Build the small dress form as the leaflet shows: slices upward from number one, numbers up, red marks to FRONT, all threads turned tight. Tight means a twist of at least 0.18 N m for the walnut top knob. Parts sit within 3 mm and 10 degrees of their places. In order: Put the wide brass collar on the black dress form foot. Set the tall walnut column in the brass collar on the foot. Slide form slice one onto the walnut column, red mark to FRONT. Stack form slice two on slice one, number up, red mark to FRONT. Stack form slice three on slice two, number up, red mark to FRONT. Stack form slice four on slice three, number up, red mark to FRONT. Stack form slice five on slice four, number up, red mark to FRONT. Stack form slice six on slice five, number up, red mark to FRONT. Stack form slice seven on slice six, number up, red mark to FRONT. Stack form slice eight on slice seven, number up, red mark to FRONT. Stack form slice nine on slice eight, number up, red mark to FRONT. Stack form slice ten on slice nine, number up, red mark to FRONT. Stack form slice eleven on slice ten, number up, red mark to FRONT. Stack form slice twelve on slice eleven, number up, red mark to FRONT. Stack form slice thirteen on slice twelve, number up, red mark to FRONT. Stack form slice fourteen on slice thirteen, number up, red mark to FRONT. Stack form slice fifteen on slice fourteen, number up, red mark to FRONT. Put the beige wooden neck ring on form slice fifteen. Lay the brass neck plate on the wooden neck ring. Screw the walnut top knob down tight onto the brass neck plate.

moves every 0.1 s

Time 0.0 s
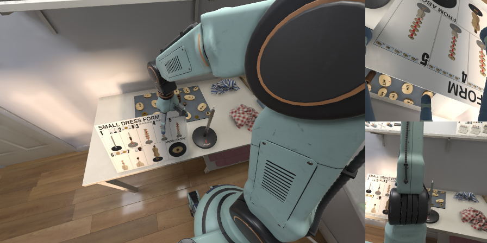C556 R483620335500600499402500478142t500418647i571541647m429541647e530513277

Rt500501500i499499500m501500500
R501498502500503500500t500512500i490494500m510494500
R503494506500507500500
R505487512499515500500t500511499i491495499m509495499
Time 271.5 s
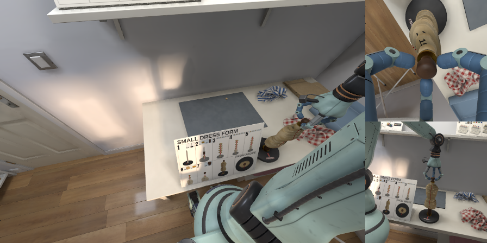C556 R624606319500600500561500580032t500476633i521512633m480512632e562509269

R500500501500442500500
R500500500499442500500
R499500500499441500500
R499500500500441500500
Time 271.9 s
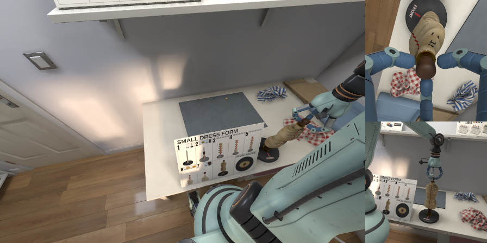C556 R624606319499600500478500597032t500476633i521512633m480512632e562509269

R499500499500442499500
R500500499500442499500
R500500500499441500500
R500500500499441500500
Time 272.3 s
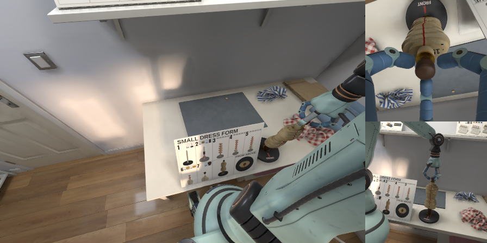C556 R624606319500600500411500545032t500476633i521512633m479512632e562509268

R500500500499441500500
R500500499500444500500t500506500i495497500m504497501
R500500499500454500500t500512500i490494500m510494501
R500500500500467500500t500512500i490494500m510494500
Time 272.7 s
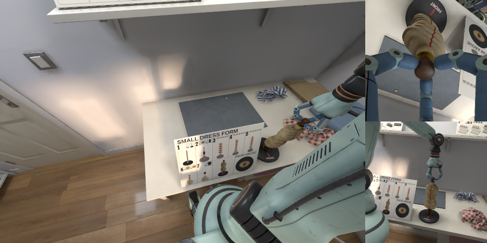C556 R624606319500600500404500472021t500481634i515509633m483510634e562509268

R500500500500482500500t500499499i500500499m500500499
R499501500t500500496i499499496m503498495
Rt500503494i495497493m507496492
Rt500504496i496497496m506497495
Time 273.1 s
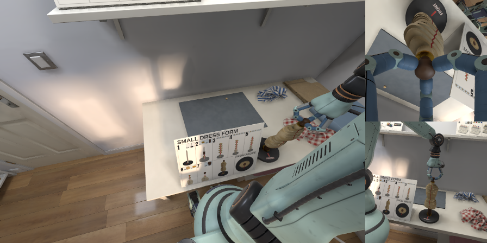C556 R624606319500600500407500462021t500480632i515509631m484509632e562509268

R500500500500502500500t500505498i496498499m505497498
R500499500500511500500i496498499
R500499500500523500500
R499500500500537500500m504496497
